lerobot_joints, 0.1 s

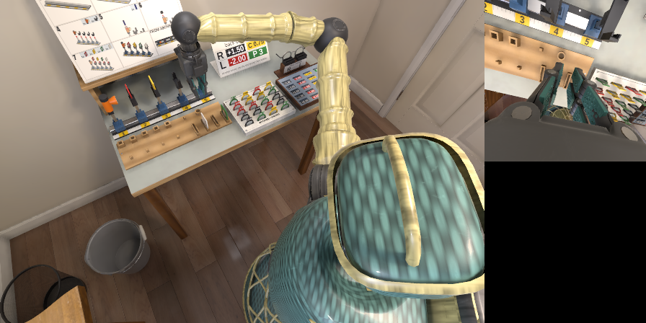R joints 154 76 44 112 108 100 -102, 579 -501 141, 1 0 -100, -72 -70 -1, 19. Torso joints 407. Base. Camera 232 148 817, 14 -49 -86, -97 -26 -1
{"j1.pos": 154.0, "j2.pos": 75.8, "j3.pos": 43.9, "j4.pos": 111.9, "j5.pos": 108.3, "j6.pos": 100.3, "j7.pos": -102.2, "grip.pos": 17, "t1.pos": 406.6, "forward.pos": 0.0, "left.pos": 0.0, "turn_left.pos": 0.0}

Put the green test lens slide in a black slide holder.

{"j1.pos": 156.9, "j2.pos": 82.4, "j3.pos": 43.3, "j4.pos": 117.6, "j5.pos": 106.1, "j6.pos": 104.1, "j7.pos": -100.2, "grip.pos": 17, "t1.pos": 406.5, "forward.pos": 0.0, "left.pos": 0.0, "turn_left.pos": 0.0}
